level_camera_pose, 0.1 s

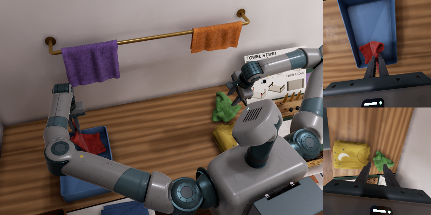R 340 1028 1017, -9 94 33, -25 -34 91, 46. L -410 1120 895, 0 100 0, -97 0 -26, 11. Base. Camera 2099, 0 73 68, 100 0 0
R585757504491594533475466591046 L397780474500600500403500474011 B500500500

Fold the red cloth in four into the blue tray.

L392784473500600500403500474008
